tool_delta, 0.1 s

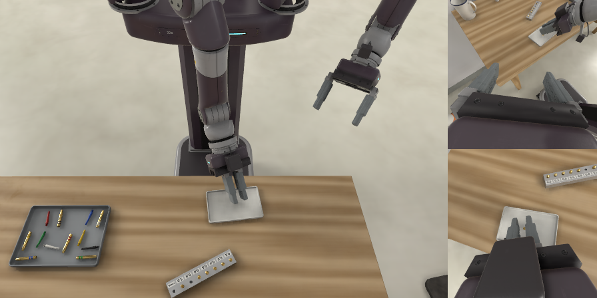R 44 679 349, 27 70 -65, -90 -6 -44, 17. L 287 544 514, -43 65 -63, -72 17 67, 94. Camera 720, 1 81 59, 100 -1 0

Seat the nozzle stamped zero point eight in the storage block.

R501500502508484494500 L500500500500500500500
